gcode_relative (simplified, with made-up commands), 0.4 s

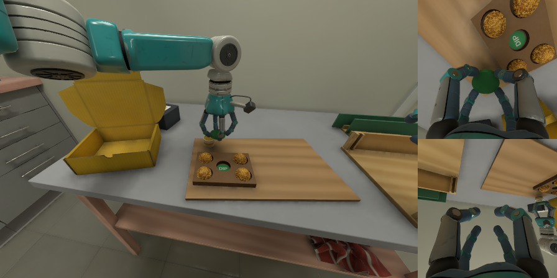R 489 -289 189, 63 44 -64, -4 84 54, 38, tips 0 -26 123, 25 0 123, 0 26 123, -26 0 123. L 521 108 80, -1 0 -100, -90 -43 1, 44, tips 0 25 123, 29 0 122, 0 -32 123, -28 0 123. Base. Head 17 35. Camera 160 26 320, 78 24 -58, 30 -96 0

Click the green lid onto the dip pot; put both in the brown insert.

T1 G91 G1 X0.0 Y0.0 Z0.0 A0.0 B0.0 C0.0 S38.2
T2 G91 G1 X21.8 Y41.8 Z0.5 A-0.1 B0.1 C-10.0 S29.3
T2 M100 (index) 0.0 1.0 0.0
T2 M100 (ring) -1.0 1.0 0.0
